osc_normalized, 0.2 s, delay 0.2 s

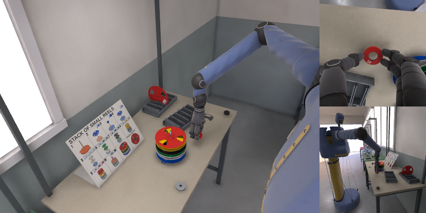R 605 -405 57, -2 1 -100, 0 100 1, 46, tips 0 -36 176, 15 33 178, -15 33 177. Base. Camera 208 611 1040, 45 -68 -58, -85 -52 -4

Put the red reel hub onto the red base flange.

[0.004, 0.010, 0.091, 0.001, 0.001, 0.007, 0.59, 0.000, 0.000, 0.000, 0.000, 0.000, 0.000, 0.000, 0.000, 0.000, 0.000, 0.000, 0.000]
